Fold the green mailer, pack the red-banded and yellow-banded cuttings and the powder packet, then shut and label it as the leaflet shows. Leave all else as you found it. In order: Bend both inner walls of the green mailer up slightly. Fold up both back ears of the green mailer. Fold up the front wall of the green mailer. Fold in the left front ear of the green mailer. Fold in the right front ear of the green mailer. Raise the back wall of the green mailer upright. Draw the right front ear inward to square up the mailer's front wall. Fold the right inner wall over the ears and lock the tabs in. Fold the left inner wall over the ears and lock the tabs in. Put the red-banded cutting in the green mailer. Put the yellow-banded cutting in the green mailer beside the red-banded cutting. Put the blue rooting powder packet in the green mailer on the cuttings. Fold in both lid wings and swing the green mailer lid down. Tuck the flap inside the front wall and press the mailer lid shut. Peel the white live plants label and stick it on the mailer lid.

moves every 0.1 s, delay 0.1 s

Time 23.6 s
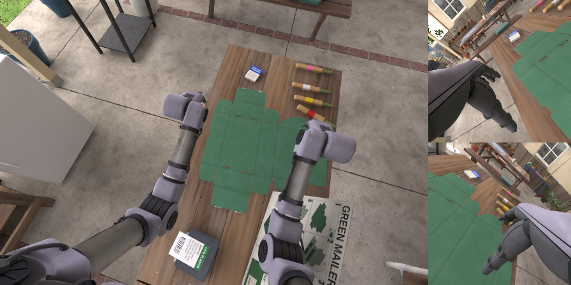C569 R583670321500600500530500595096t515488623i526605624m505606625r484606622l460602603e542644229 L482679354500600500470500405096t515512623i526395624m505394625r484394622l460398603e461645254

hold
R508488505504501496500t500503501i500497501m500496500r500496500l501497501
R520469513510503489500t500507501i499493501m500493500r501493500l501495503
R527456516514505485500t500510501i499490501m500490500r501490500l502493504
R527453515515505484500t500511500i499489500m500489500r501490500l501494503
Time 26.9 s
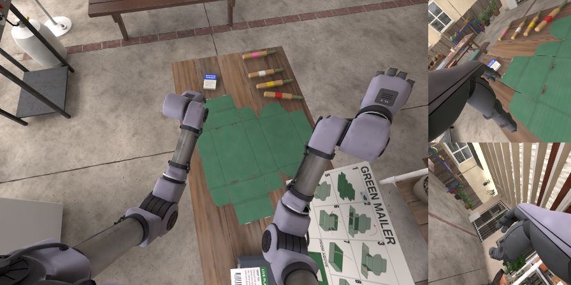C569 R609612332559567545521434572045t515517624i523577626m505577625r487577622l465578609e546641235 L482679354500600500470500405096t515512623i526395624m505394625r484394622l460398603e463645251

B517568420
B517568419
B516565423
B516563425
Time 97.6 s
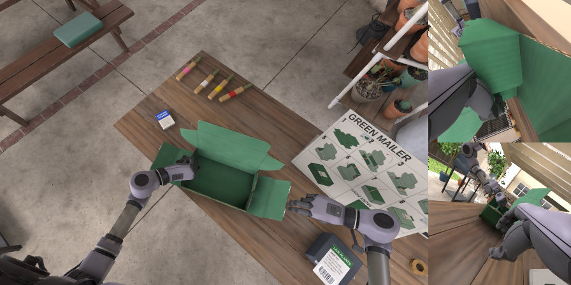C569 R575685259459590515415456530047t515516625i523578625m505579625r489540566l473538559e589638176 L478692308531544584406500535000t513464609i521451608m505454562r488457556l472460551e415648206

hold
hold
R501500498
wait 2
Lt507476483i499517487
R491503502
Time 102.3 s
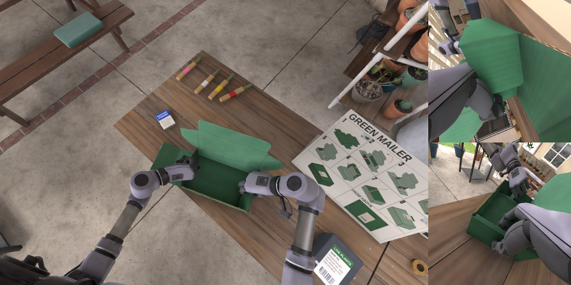C569 R533692275496600492406499533019t515531623i522565625m505566625r488542555l473538556e550653196 L478692308532543584406501535000t513464609i521451608m505455563r488457556l472460551e415648206

R505511495498501503500t501512497i500494499m500494498
R505506494502501503500t501514496i500494499m500494498
R505503494503501504500t501514495i500494498m500494498l500500499
R504501494503501504500t501515495i499493498m500493498r500498503
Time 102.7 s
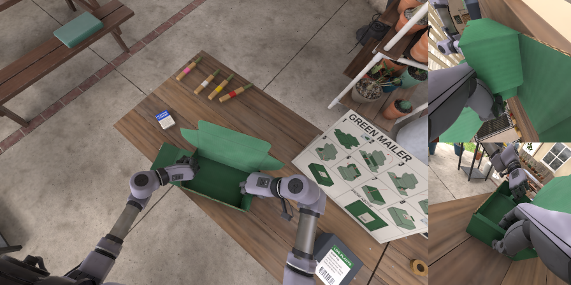C569 R534691275495600497406497533013t516534623i522562624m505562624r488543558l473539555e551653194 L478692308532543584406501535000t513464609i521451608m505455562r488457556l472460551e415648206

R503501494502502503500t501516495i499493498
Rm500494498r500499500
Rt502516494i499493498m500494497
Rt502517493i499493498m500493497r500499499l500500499
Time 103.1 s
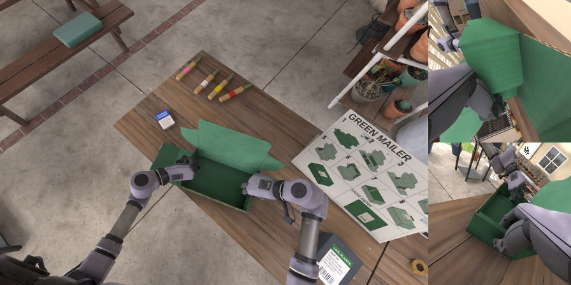C569 R534690274493600500406494534006t515538623i521558623m505558623r488542560l473539555e552653191 L478692308532543584406501535000t513464609i521451608m505455563r488457556l472460551e415648206

Rt502519493i499493498
Rt503520492i499493498m500493498
Rt503522491i499491497m500492497r500499499l500501499
R500506498496500499500t503523490m500491496
R499511499491500497500t504524489i499489496m500490495r500500498l500501499
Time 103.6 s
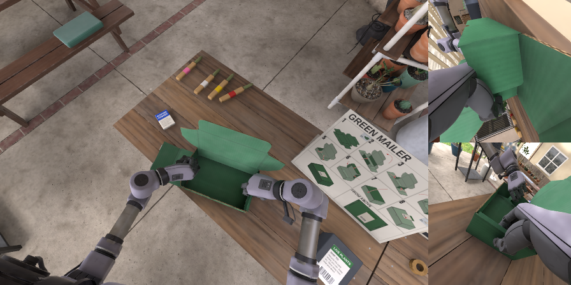C569 R535690274493600499406494534004t515538623i521557624m505557623r488542559l473539553e552653191 L478692308532543584406501535000t513464609i521451608m505455563r488457556l472460551e415648206

R499515500490501497500t503522491i499490497m500491497r500500498l500501498
R500517499492501498500t503520491i499492497m500493497
R501519498t502520492m500494498
R501519498t502519493i500494498r500500501
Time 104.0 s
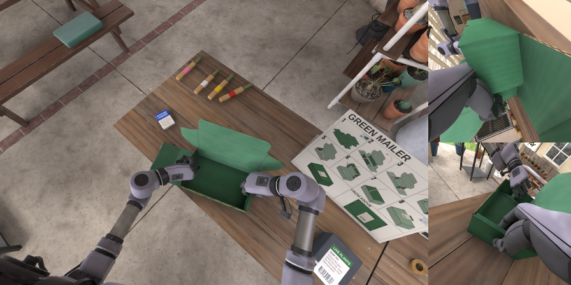C569 R534691274498600491406501533004t515536623i521555624m505555622r488543555l472540551e550653196 L478692308532543584406501535000t513464609i521451608m505455562r488457556l472460551e415648206

R502518497m500496499
Rt502520493
Rt502520493i500496498
hold
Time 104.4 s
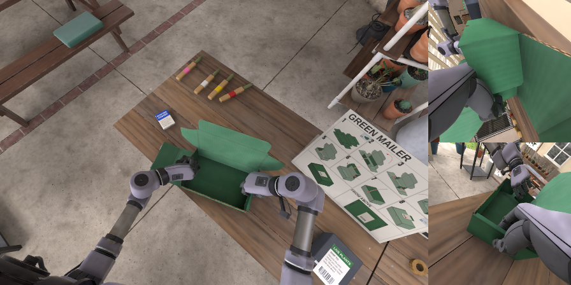C569 R534692274499600492406502533004t515535624i521555623m505554623r488543554l472540551e549653196 L478692308532543584406501535000t513464609i521451608m505455562r488457556l472460551e415648206

Rt502520493
Ri500496499
hold
hold
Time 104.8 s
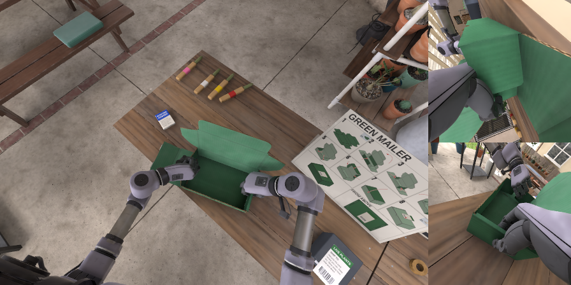C569 R534692274499600492406502533005t515535624i521555623m505554623r488543554l472540551e549653196 L478692308532543584406501535000t513464609i521451608m505455562r488457556l472460551e415648206

R504515497t502517494m500497499
R505514496t501508498i500498500m500499500r500500501
R506514496t500499500i500500499m500499500r500500501
R506514496i500501500m500501500r500499500
Rr500500501
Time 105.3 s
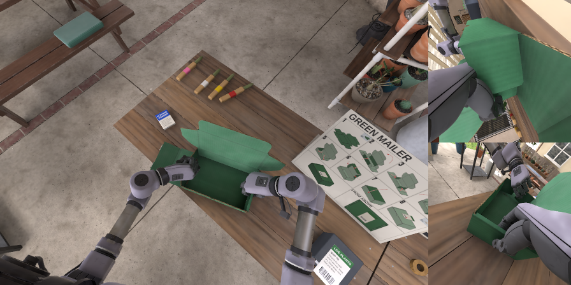C569 R534692274499600492406502533006t515534624i521555624m505555623r488543554l472540551e550653196 L478692308532543584406501535000t513464609i521451608m505455563r488457556l472460551e415648206

R507512495t500500499i500501500m500502500r500500501
R506503495498502502500t500499500i500502500m500502500r500500501
R504496495501501502500t500495500i501506501m500507501r500499502l500499501
R503495496501501502500t500491500i501512501m500512501r500497504l500499504
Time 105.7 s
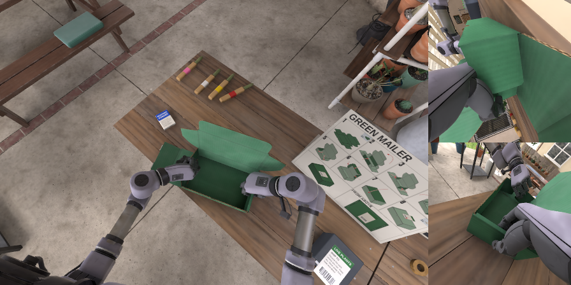C569 R534692274500600492406502533010t515532624i521557624m505557623r488544555l472540551e550653195 L478692308531543584406501535000t513464609i521451608m505455563r488457556l472460551e415648206

Rt500492500i501513501m500512501r500497509 Li499516488
Rm500508501l500499505
R499500499i500503501m500503501r500499506l500499504
R499501499500500501500t500503501m500499501r500500504l500499504 L500504498504500499500t505481489i499513492
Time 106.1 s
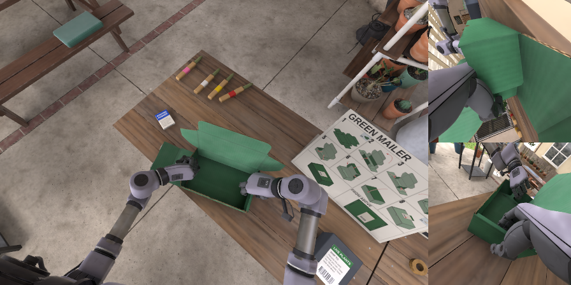C569 R535690273498600493406500534031t515524624i523571625m505570625r489540562l473539555e551653194 L478692308532543584406501535000t513464609i521451608m505455563r488457556l472460551e415648206

R499502498502500502500t500505500i500495500m500496500l500499503 L500503499501500501500t502493497i500505498
R500503497503501503500i499494500m500495500 L500502499497501502500t500501500i500501500
R500504496503501503500t500505500i499494500m500495500 L500500500495501502500i500499500
R501504497503501503500i499494500m500495500 L501499501494500502500t500501499
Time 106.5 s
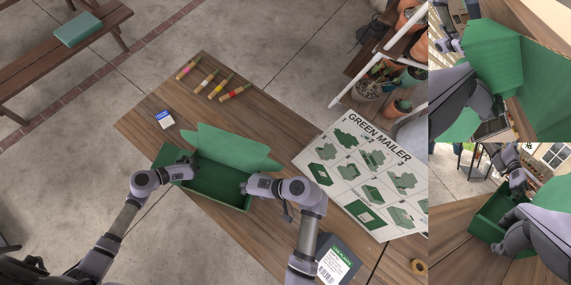C569 R535690273495600496406497535025t515528624i522568626m505567625r489540565l473538560e552653193 L478692308531547582406500535000t513465609i521451609m505455563r488457556l472460551e414648207

R500504497502501502500i499494500m500495500 L500500501496500502500i500498499
Rt500503500i499494500m500495500 L500500499498500501500t500503500i500497500
Rt500504500i499494500m500495500 L498498496492500501500t501506500i501491501m500501503r500501503l500501502
Rt500504500i499494500m500495500 L496497492485501501500t502508500i501488501m500501506r500501505l500501504
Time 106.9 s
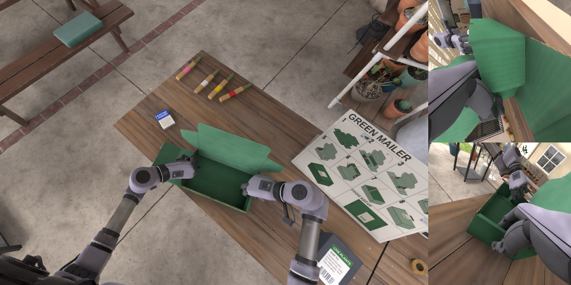C569 R534690273492600500407493535015t515531624i522561626m505561625r489540565l473538560e552653190 L478692308530554579406500535000t513466609i521449608m505455563r488457556l472460551e412648209

Rt500504500m500495500 L494497492482501502500t502509501i501486501r500501506l500501504
Rt500504500i500499499m500495500 L494497491482501502500t501509500i501487501m500500506r500501506l500501505
Rt500502500m500500499 L494498490483501502500t501510501i501488501m500500506r500501505l500501504
Rt501509497i499491497m500495497r500500501l500500499 L494499488484501501500t501509500i501490500r500501504l500501504
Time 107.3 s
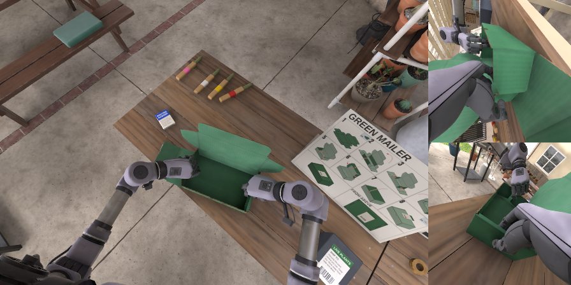C569 R534690273492600500407493535007t515535625i521557626m505557626r489540565l473538560e552653190 L476691304529572563407506535017t515476609i523434609m505456569r488459562l473461555e406646215

Rt502519492i499486495m500490494r500501498l500500497 L494499488485502501500t501505499
Rt503527488i498482494m500486493r500500497 L494499488485502501500t500501499
R501503499r500500497 L498499486484502503500i500499500
Rr500500497l500500498 L504500484484502505500
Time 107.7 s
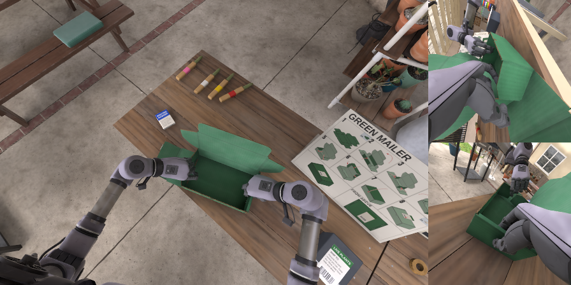C569 R534691273492600500407493535004t515536624i521555626m505556625r489541563l473538557e552653190 L473691298528585544407513535029t515484609i524424609m505456574r489460566l473462559e402645219

Rr500500497l500500498 L512500487485502505500
Ri499484493l500500498 L520500490486502505500
Rr500501497l500500498 L523500492488502504500
L518499493491502504500
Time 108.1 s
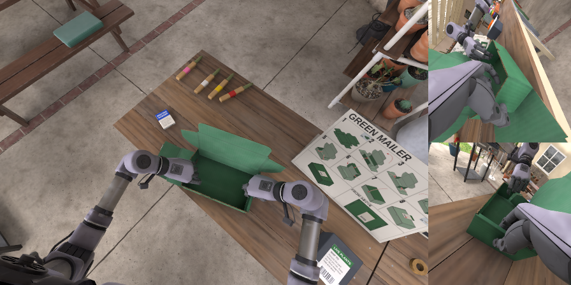C569 R534691273492600499407493535004t515537624i521555626m505555625r489541560l473538555e553652190 L477691292523595523407514535029t515484609i524424609m505456574r489460566l473462559e408648223

Rt504526488r500501498l500501498 L500497500491502503500
L483493507491501502500
Rm500488494r500501498l500501498 L477477513489501500500
L479462514488502498500
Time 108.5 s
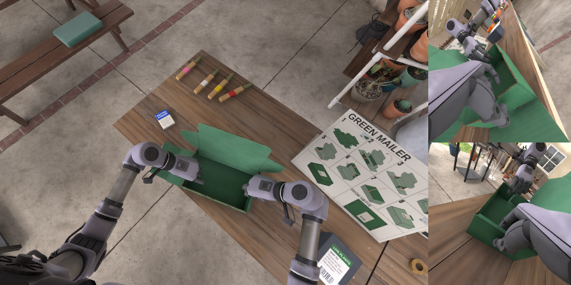C569 R535691273492600499407493535004t515536624i521555626m505555625r488542557l473538553e553652190 L478690291519598509407515535029t515484609i524424609m505456574r489460566l473462559e412649229

L477462516491502497500
Rl500501499 L473471515494501498500
L472474515495501499500
L474476514496501499500
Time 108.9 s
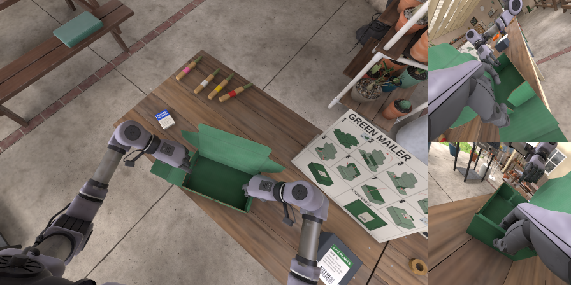C569 R535691273492600499407493535004t515536624i521555626m505555625r488543555l473539552e553652190 L468675297522597496409522534029t515484609i524424609m505456574r489460566l473462559e402644242

L484486508
L495496503499500500500
hold
L500501499
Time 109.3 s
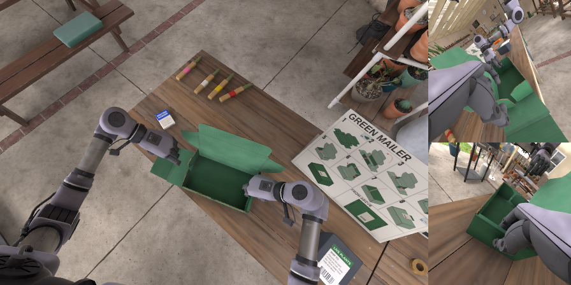C569 R535691273492600499407493535004t515536624i521555626m505555624r488543555l472540551e553652190 L461668300523597492409525534029t515484609i524424609m505456574r489460566l473462559e396639247

hold
Lt500502504i500497506m500501505
Lt500508511i501488513m500495523
Lt500519515i502477515m500472545
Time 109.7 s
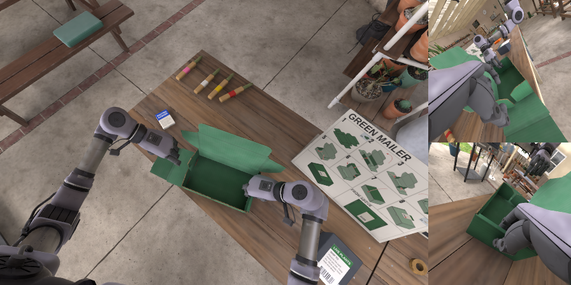C569 R535691273492600499407493535004t515536624i521555626m505555624r488543555l472540551e553652190 L461668300523597491409524534029t515484609i524423611m505456575r489460566l473462559e396639247

Lt500525510i502478509m500448544
L500500500i501484502m500447528
Lm500462508
Lt500504500m500481501
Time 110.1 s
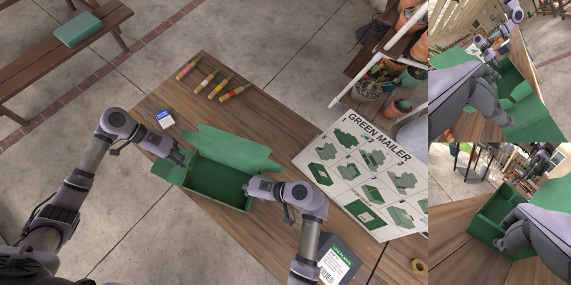C569 R535691273492600499407493535004t515536624i521555626m505555624r488543555l472540551e553652190 L461668300523597491409524534088t515508624i526397625m505412625r489460566l473462559e396639247

Lt500502500
Lm500497500
Rm500489495l500501500
L504506502499500498500t500497501i499505501m500503500
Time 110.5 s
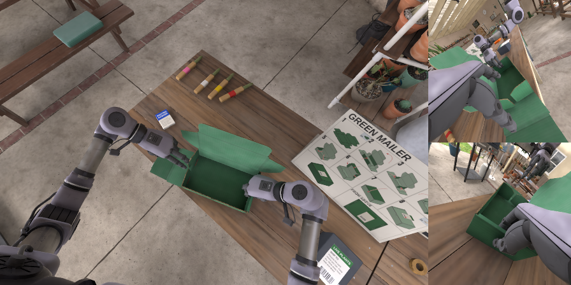C569 R535691273492600499407493535004t515536624i521555626m505555624r488543555l472540551e553652190 L461668300523597491409524534096t515512623i526394624m505394626r489460566l473462559e396639247

L514519507497500492500t500494501i499509501m500506500
L522530511495500487500t500491501i499511501m500509500
L526535513494501485500t500489501i499510500m500511500
L527530509496501488500t500489500i499510500m500511500
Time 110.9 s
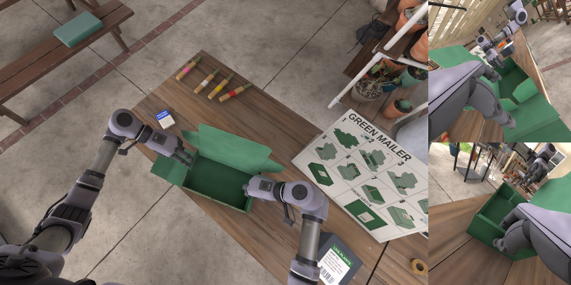C569 R535691273492600499407493535004t515536624i521555626m505555625r488543555l472540551e553652190 L467676303533593487413536533090t515506624i525403626m505399626r489460566l473462559e404643248

L530520499498500493500t500489500i499511500m500511500
L531510490t500490500i499511500m500511500
L530504488t500490500i500505500m500511500
L518500493t500496500i500504500m500505500
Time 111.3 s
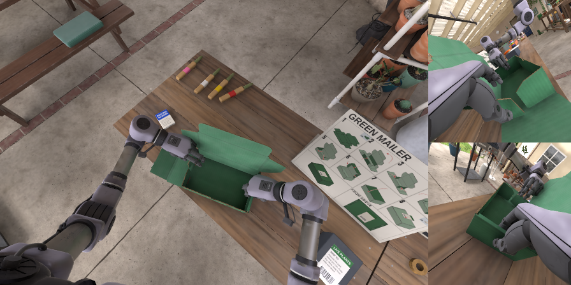C569 R535691273492600499407493535004t515536624i521555626m505555625r488543555l472540551e553652190 L480685303544588483418548532063t515493625i524417626m505413626r489460566l473462559e418647249

L494498502t500497500i500503500m500505500
L475494506501500502500t500497500
L466487500502500505500t500497500
L465480492503500507500t500496499i500503499m500503499
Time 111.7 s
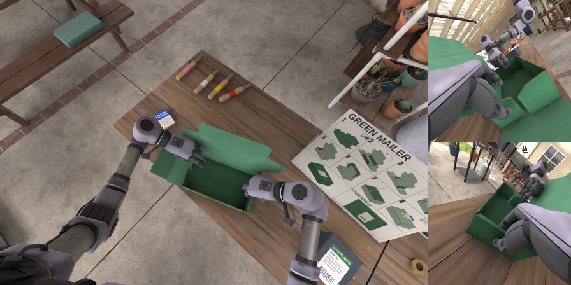C569 R535691273492600499407493535004t515536624i521555626m505555625r488543555l472540551e553652190 L480684303543589484417546532052t515488625i523421626m505420626r489460566l473462559e417647248

L465478489503500508500t500501500i500501500m500501500
L471481491502500507500t500499500
L484490495501500504500i500499500m500499500
hold
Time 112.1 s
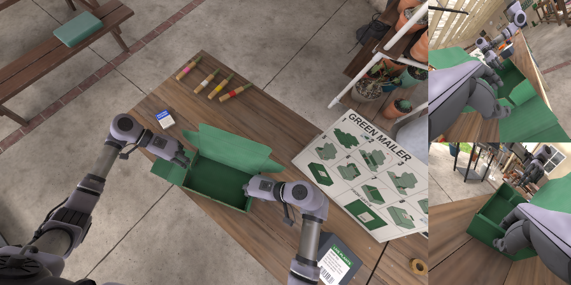C569 R535691273492600499407493535004t515536624i521555626m505555625r488543555l472540551e553652190 L465675299533594488413535533049t515486624i523423625m505422625r489460566l473462559e401642244

hold
hold
L488501505500500501500
L476503510501500502500
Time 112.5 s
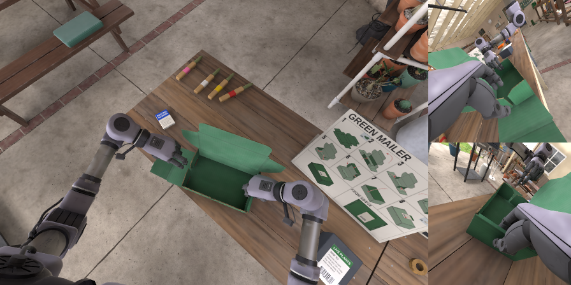C569 R535691273492600499407493535004t515536624i521555626m505555625r488543555l472540551e553652190 L464675299532594488412534534048t515485624i523422625m505422625r489460566l473462559e400642244

L470504513501500503500
L471504512501500503500
L472503512501500503500
L473505511501500503500
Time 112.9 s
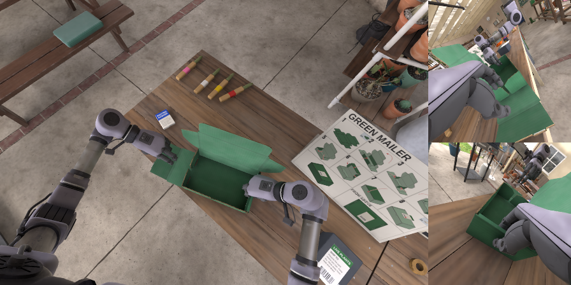C569 R535691273492600499407493535004t515536624i521555626m505555625r488543555l472540551e553652190 L452676304529595489411531534048t515485624i523422625m505422625r489460566l473462559e393637247

L481514507501500502500
L489523503
L494527502
L495526502
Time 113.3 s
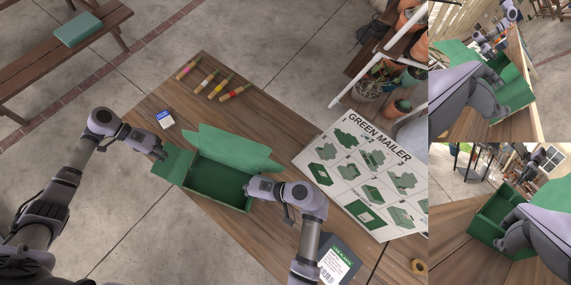C569 R535691273492600499407493535004t515536624i521555626m505555625r488543555l472540551e553652190 L443682307526596490410528534048t515485624i523422625m505422625r489460566l473462559e391636249

L499523501
L504520499
L506517497
L508516496
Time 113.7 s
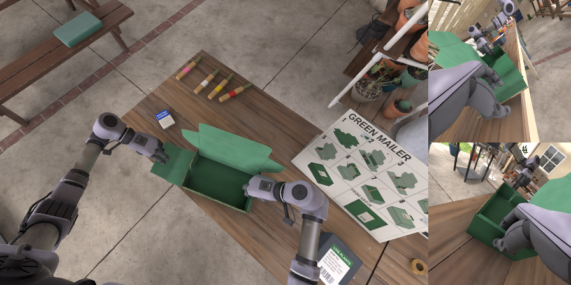C569 R535691273492600499407493535004t515536624i521555626m505555625r488543555l472540551e553652190 L443692307526596490410528534048t515485624i523422625m505422625r489460566l473462559e396638250

Rt505527488 L515510494
L524504491
L529501488
L528501488
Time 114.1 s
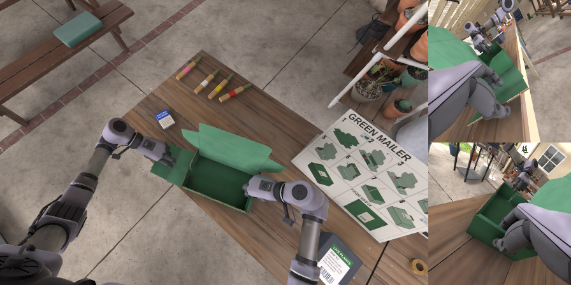C569 R535691273492600499407493535004t515536624i521555626m505555625r488543555l472540551e553652190 L450697305526596490410528534048t515485624i523422625m505422625r489460566l473462559e400641248

L520497492499500498500
L510491496498500496500
L506484497498500495500
L505479497498500494500
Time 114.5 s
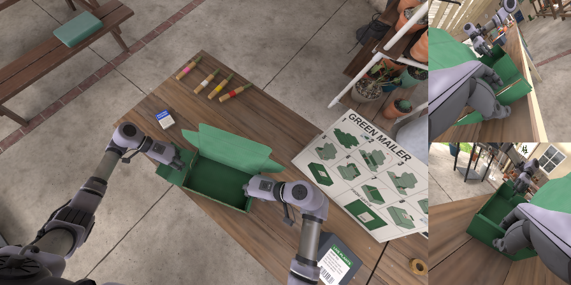C569 R535691273492600499407493535004t515536624i521555626m505555625r488543555l472540551e553652190 L459695301528595489411531534048t515485624i523422625m505422625r489460566l473462559e404644245

L508471497497500492500t500498500
L512465495497500492500
L521465492497500492500t500495499
L528470489497500493500t500494499
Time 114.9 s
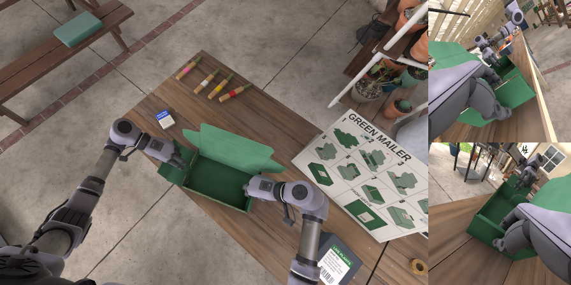C569 R535691273492600499407493535004t515536624i521554626m505555625r488543555l472540551e553652190 L463683300538591486415541533051t515488625i523422625m505422625r489460566l473462559e402643244

L533478487497500494500
L531484488498500495500t500492500l500501500
L504487498499500498500t500491500
L472486511500500502500t501490500
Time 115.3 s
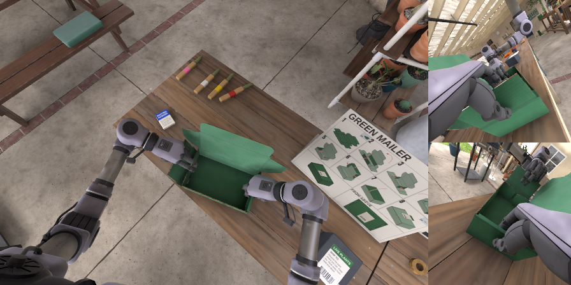C569 R535691273492600499407493535004t515536624i521554626m505555625r488543555l472540551e553652190 L476672295545587483418548531052t515489624i523422625m505422625r489460566l473462559e408646242

L454485518501500504500
L454486518502500504500
L454490517t500499500
L455495517t500503500
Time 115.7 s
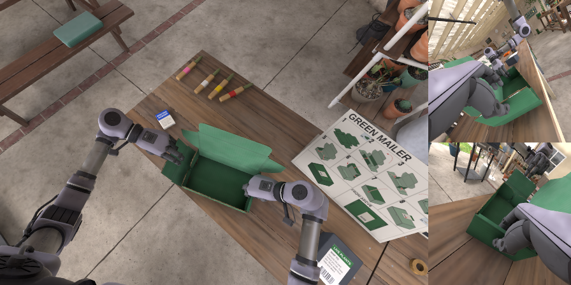C569 R535691273492600499407493535004t515536624i521555626m505555625r488543555l472540551e553652190 L460666301541590484416544532043t515480624i523422625m505422625r489460566l473463559e395639247

L460505515t500505500
L468513513
L472517511
L475520510
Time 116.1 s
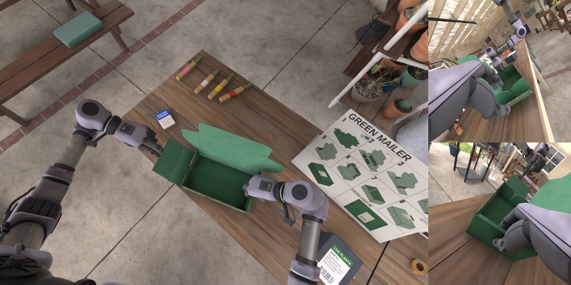C569 R535691273492600499407493535004t515536624i521555626m505555625r488543555l472540551e553652190 L442667308541590484416544532047t515484624i523422625m505422625r489460566l473463559e387632251

L484535506
L495546501
L501533499
hold
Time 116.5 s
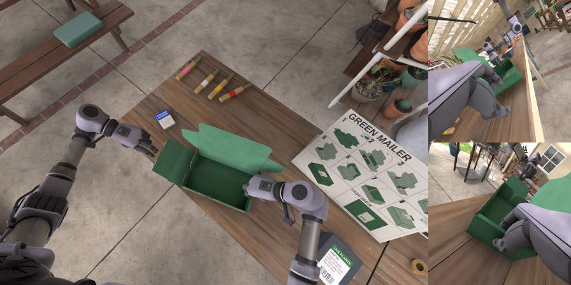C569 R535691273492600499407493535004t515536624i521555626m505555625r488543555l472540551e553652190 L435682310542590484416545532047t515484624i523422625m505422625r489460566l473463559e391634254

hold
hold
L515505494500500501500
L530509488500500502500
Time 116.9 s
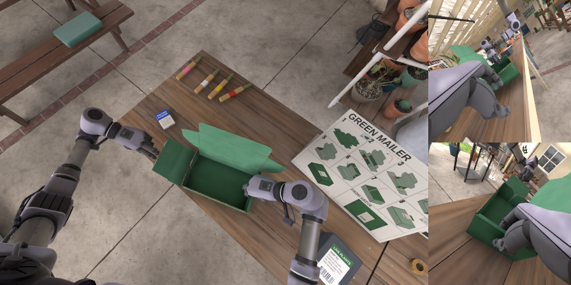C569 R535691273492600499407493535004t515536624i521555626m505555625r488543555l472540551e553652190 L435684310541590485416544532048t515484624i523422625m505422625r489460566l473463559e392634254

L536506485500500499500
L535500486499500497500
L534495486498500494500
L534492486497500492500
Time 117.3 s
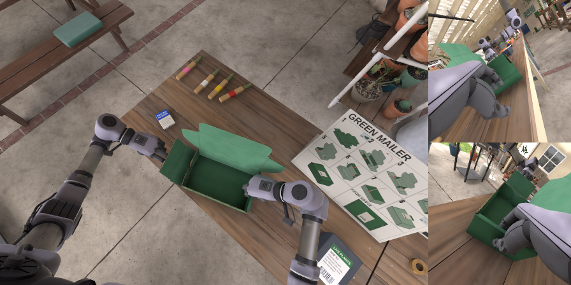C569 R535691273492600499407493535004t515536624i521554626m505555625r488543555l472540551e553652190 L449686305542590484416545532048t515484624i523422625m505422625r489460566l473463559e398639249

L532490487496500489500
L532489487495500488500
L529491488496500490500
L527494489497500492500
